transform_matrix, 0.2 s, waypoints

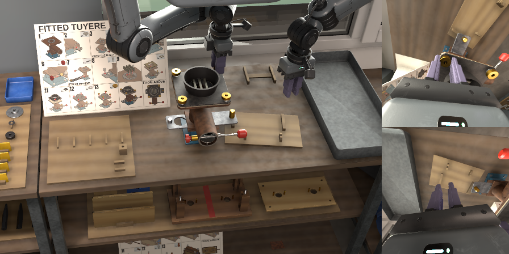R 98 -271 998, 0 0 -100, -24 97 0, 18. L 234 -73 1005, 1 -1 -100, -99 -11 -1, 26. Base. Camera -1114 289 2075, 71 -15 -69, -17 -98 4
right matrix: -0.970 -0.244 -0.001 0.098 -0.244 0.970 0.000 -0.271 0.001 0.000 -1.000 0.998; gripper: 0.018
left matrix: 0.105 -0.994 0.007 0.234 -0.994 -0.105 -0.005 -0.073 0.006 -0.006 -1.000 1.005; gripper: 0.026
base: 0.000 0.000 0.000

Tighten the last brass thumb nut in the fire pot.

right matrix: -0.970 -0.244 -0.006 0.099 -0.244 0.970 0.007 -0.271 0.004 0.008 -1.000 0.998
left matrix: 0.097 -0.995 0.007 0.233 -0.995 -0.097 -0.004 -0.073 0.005 -0.007 -1.000 1.006; gripper: 0.032
base: -0.001 0.000 0.000
